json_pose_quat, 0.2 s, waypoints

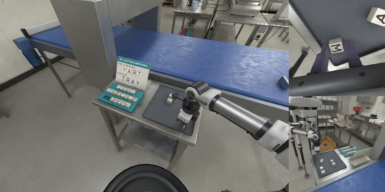R 578 -180 30, 0 0 -100, 80 -60 1, 33. Base. Head 2 46. Camera 251 2 559, 70 2 -72, 3 -100 0
{"arm": {"position": [0.578, -0.180, 0.030], "rotation": [0.003, 0.896, 0.445, 0.001], "gripper": 0.033}, "base": [0.000, 0.000, 0.000], "head": [0.031, 0.799]}

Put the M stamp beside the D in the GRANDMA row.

{"arm": {"position": [0.578, -0.180, 0.027]}}
